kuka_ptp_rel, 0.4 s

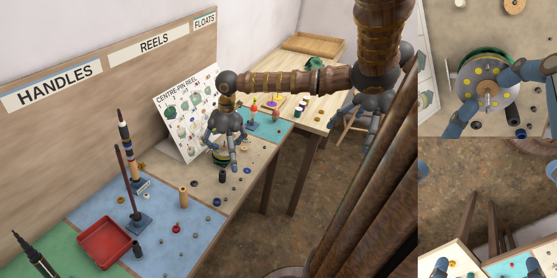R joints 37 27 -88 105 28 -104 -32, 505 7 185, 0 0 -100, 0 100 0, 195, tips 0 -110 179, 109 0 179, 0 109 179, -109 0 179. L joints -37 45 123 105 -37 -79 32, 382 490 77, 0 0 -100, 50 -87 0, 41, tips 0 31 163, 144 0 160, 0 -30 163, -145 0 158. Torso joints 565. Base. Camera -391 301 764, 74 24 -63, 31 -95 0

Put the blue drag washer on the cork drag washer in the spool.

R: PTP_REL {A1 0.05, A2 -0.01, A3 -0.02, A4 0.04, A5 0.00, A6 -0.01, A7 -0.01}
L: PTP_REL {A1 -2.98, A2 2.85, A3 1.08, A4 6.20, A5 -1.23, A6 -2.55, A7 -0.76}
L: GRIP(41.7)
L: SET_ring({ring_x -1.4, ring_y 0.0, ring_z -1.4})
